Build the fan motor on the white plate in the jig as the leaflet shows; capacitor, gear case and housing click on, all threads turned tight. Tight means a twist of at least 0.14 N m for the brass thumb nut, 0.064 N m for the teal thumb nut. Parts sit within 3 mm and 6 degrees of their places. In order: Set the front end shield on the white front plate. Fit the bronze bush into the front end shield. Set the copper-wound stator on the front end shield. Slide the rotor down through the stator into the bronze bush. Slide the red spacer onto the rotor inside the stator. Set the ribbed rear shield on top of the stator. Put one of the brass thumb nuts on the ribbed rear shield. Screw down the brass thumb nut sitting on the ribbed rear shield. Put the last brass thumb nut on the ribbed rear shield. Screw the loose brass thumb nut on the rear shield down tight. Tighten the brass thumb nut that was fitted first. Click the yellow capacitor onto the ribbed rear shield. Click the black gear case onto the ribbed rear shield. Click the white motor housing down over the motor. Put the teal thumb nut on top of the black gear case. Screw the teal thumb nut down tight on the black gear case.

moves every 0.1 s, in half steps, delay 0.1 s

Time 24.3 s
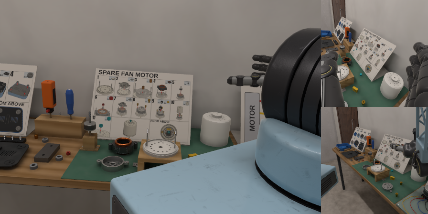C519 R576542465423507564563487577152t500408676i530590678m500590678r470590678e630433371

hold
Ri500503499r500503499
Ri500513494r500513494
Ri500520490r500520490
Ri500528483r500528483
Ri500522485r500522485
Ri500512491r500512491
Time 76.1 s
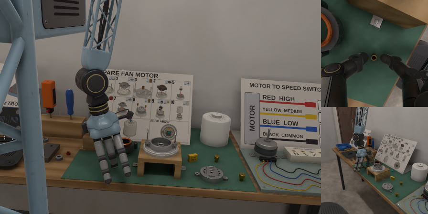C519 R470621457523597507529500404024t500475676i530625657m500522678r470616664e471440459

hold
hold
Rr500505496
Rr500505496
Rt500502500m500499500
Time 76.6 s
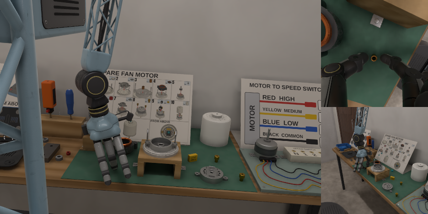C519 R471621457523597507529500404024t500475676i530625657m500522678r470622660e471440459

Rt500505500m500496500
Rt500505500
Rt500505500m500496500
Rt500505500m500496500
Rt500505500m500496500
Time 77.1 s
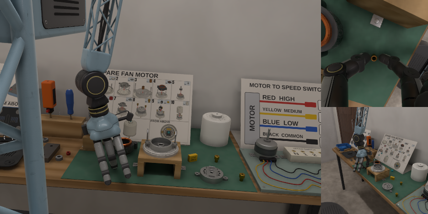C519 R471621457523597507529500404014t500481676i530625657m500518678r470623659e471440459

Rt500505500m500496500
Rt500502499m500498499
Rt500505497i500496504m500491496r500499500
Rt500509495i500493506m500484493r500496504
Rt500511496i500493506m500483493r500492506
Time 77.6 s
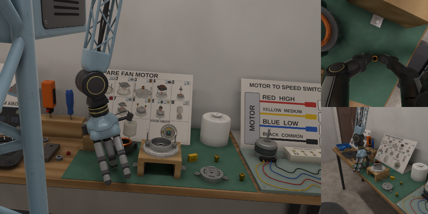C519 R471621457523597507529500404009t500484675i530622660m500516677r470619662e471440459

Rt500510496i500492506r500492506
Ri500492506r500492506
Ri500492506r500492505
Ri500492505r500493505
Ri500492505
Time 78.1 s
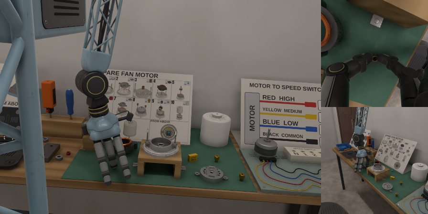C519 R471621457523597507529500404008t500484675i530610669m500515677r470608670e471440459

Ri500492505r500496503
Ri500492505r500501499
hold
hold
R500472500
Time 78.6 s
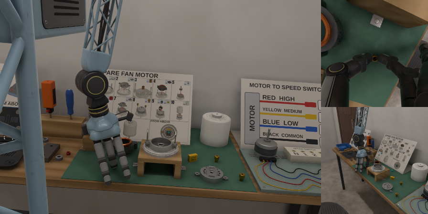C519 R471621457523597507529500404008t500484675i530600675m500515677r470603673e471440459

R503440500
R508414501
R518402501
R531398504497500500500
R544400504
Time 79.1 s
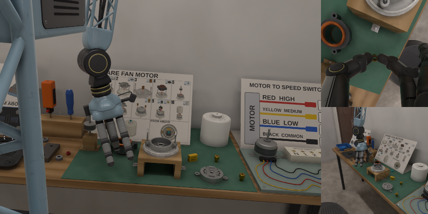C519 R474600457523597507529500404008t500484675i530599675m500515677r470603673e467417453

R560410506496500498500
R576422510
R587440511
R600458511497500500500
R605484512
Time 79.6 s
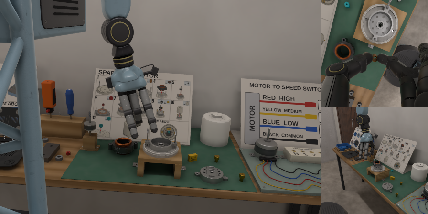C519 R495581460523597505529498404008t500484675i530599675m500515677r470603673e464400445

R599506514
R570540509499500498500
R536564505499500498500
R508566501
R500548500
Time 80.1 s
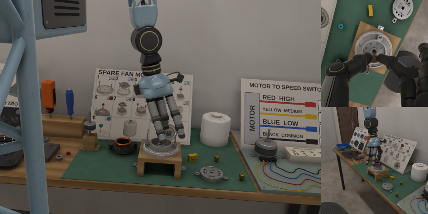C519 R510591462523597504530497405008t500484675i530599675m500515677r470603673e475411448

R499524498
hold
hold
hold
R498500501
hold
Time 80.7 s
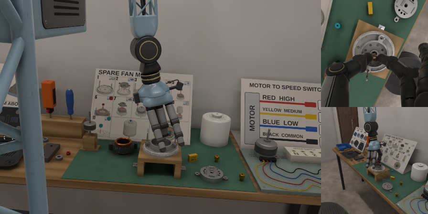C519 R510595462524597504530497405008t500484675i530599675m500515677r470603673e478413448

R500504500
R500508500
R502510499501500502500
R500508500
R502508499501500502500
R499510498
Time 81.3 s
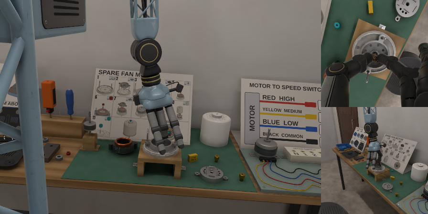C519 R510597462523597505530498404008t500484675i530599675m500515677r470603673e481415448

R500510500
R500510500
R500510500
R500508500
R502506499
